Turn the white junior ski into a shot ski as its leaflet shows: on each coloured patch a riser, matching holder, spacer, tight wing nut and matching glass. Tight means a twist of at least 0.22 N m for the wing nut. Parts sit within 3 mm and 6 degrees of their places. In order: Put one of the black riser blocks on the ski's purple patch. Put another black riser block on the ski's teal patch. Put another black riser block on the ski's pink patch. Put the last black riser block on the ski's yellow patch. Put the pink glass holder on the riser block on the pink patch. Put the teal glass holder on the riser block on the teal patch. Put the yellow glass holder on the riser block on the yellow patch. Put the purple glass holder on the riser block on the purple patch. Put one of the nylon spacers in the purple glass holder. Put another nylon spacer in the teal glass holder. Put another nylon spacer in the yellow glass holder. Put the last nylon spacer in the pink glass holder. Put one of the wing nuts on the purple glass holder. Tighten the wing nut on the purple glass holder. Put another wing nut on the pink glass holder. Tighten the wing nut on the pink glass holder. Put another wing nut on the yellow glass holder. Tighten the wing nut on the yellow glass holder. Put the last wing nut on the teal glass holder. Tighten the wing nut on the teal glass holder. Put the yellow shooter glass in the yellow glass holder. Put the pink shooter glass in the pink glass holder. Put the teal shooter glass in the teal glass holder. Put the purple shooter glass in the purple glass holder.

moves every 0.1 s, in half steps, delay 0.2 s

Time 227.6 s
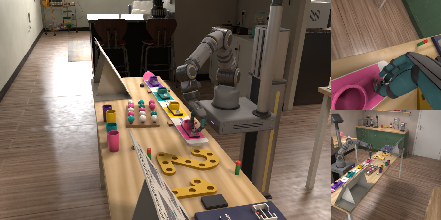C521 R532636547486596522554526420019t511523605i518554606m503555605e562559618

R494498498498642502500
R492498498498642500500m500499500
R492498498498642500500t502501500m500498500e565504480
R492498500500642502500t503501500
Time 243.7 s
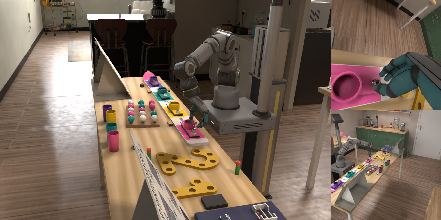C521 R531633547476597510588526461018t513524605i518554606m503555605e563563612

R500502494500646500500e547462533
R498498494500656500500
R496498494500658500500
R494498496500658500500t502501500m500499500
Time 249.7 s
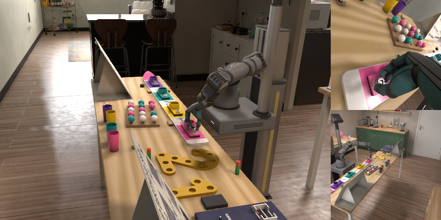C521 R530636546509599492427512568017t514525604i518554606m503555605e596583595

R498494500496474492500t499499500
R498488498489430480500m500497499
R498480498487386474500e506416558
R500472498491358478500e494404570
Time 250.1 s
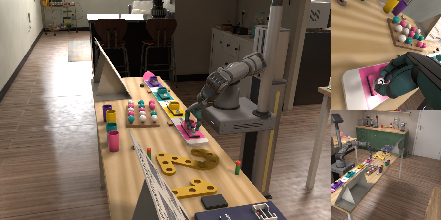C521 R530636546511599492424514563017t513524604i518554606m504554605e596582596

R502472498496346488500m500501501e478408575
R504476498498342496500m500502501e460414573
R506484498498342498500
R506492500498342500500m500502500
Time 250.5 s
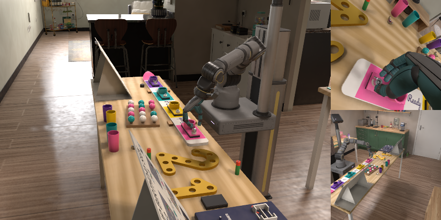C521 R530632545526597503404526493017t513524604i518554606m504553605e595568605

R506496502498342500500
R506496504498342500500
R506496504498342500500e428490514
R504496506498342500500
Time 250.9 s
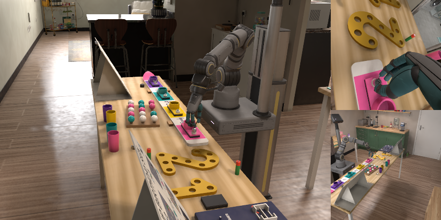C521 R531631546515596522445527421018t513524604i518554606m504555605e585557616

R504498506498342500500
R502498508500342498500
R500502510500342498500e447538462
R498506510500342498500e451546455
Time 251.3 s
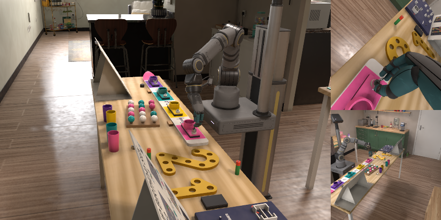C521 R532630547492596525526526407018t513524604i518554606m504555605e574556618

R496520510500368498500e463544459
R496536508500416498500
R498538504500488498500
R500528500500562498500
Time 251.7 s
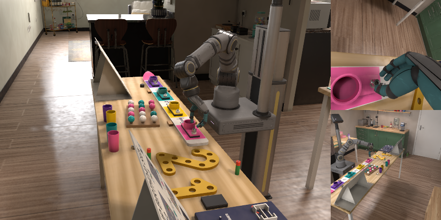C521 R531632547476596511586526457018t513524604i518554606m504555605e566562612

R502512496500616500500
R500502494500646500500e547462531
R498498492500656500500
R496498492500658500500t501501500
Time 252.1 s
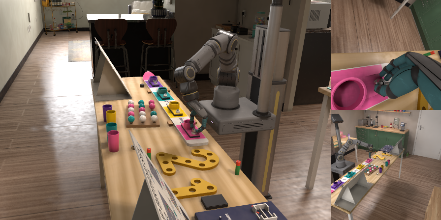C521 R531637547481597518569526433018t512523604i518554606m504555605e566562612

R494498494500658500500
R492498496498658500500t502502500e572492504
R492498498498658500500m499499500e582508488
R492498500498658502500t503502500
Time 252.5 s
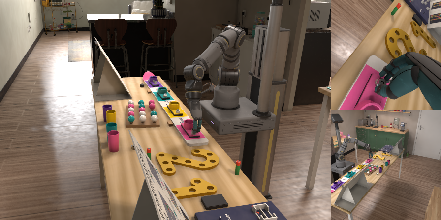C521 R532637546503596527492527404019t511523604i518554606m504556605e575557616

R490498500500658502500m499498500
R490498502500660502500m500498500
R492496504502660504500e574578436
R492496506502658506500m500498500e556588434
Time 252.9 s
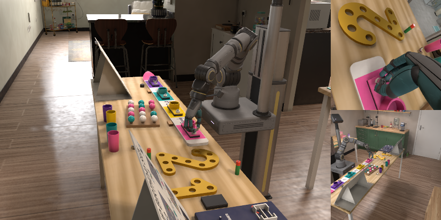C521 R531637546523596515421527445018t513524605i518554606m503556605e587560613

R496496506504656512500e536598433
R498496506509654524500m500497499
R500496506513628528500
R500498504511582522500
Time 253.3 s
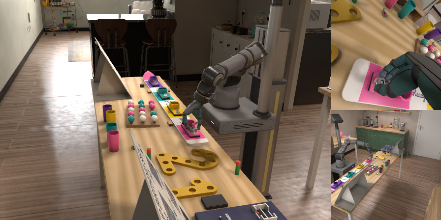C521 R530636546523597494407524527018t513524605i518554606m503556606e597573602

hold
hold
R500498502m500497499
Rt500500499m500497498
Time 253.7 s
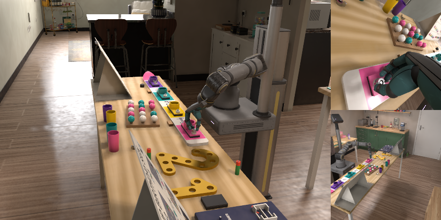C521 R530636546509599492427512567018t514524605i518554606m503555606e596584595

hold
Rt499500500m500497498e492488502
Re484474508
Re476462513
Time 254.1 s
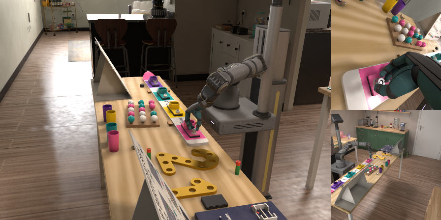C521 R530636546509599492427512568018t514524604i518554606m503555605e596584595

R500498502502496500500e476460517
R502494498504474506500m501497499e495460522
R502492498506450510500
R504488496508430516500
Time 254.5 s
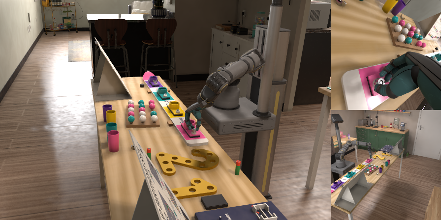C521 R530636546509599492427512567017t513524604i518554606m503555605e594580597

R504486496508418516500m500498500
R504480496504394512500m499501501
R506474500500370506500m499503501
R506476504500352502500
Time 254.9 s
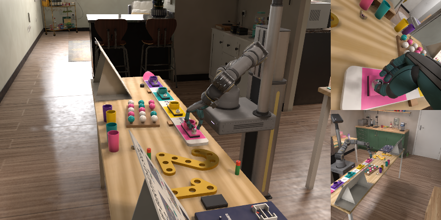C521 R530634545503600499406503535016t513524604i518554606m504552604e597573602

R508484506500348500500
R506492504500358500500
R504496504498372500500
R502494504498384498500
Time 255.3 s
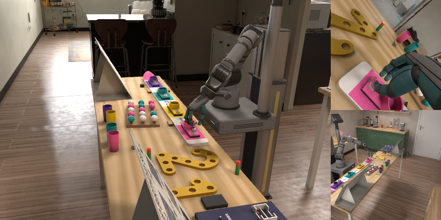C521 R531632546502600502410502457017t513524604i518554606m503555605e595557618

R498492504504392498500
R496490504508394496500
R498492502514388494500
R500496502520374493500
